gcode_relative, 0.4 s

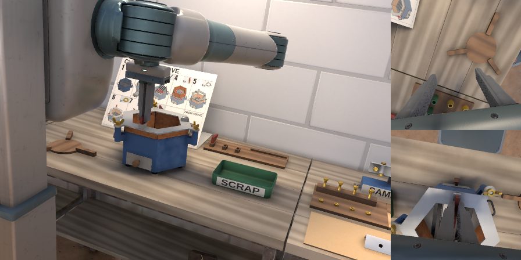R 389 -80 182, -1 0 -100, 0 100 0, 7. L 453 295 187, 0 0 -100, -87 -50 0, 82. Base. Camera -647 -620 589, 88 31 -35, 37 -92 11

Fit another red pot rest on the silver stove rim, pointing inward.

T1 G91 G1 X0.0 Y-0.5 Z-0.2 A-0.1 B0.2 C-0.1 S18.0
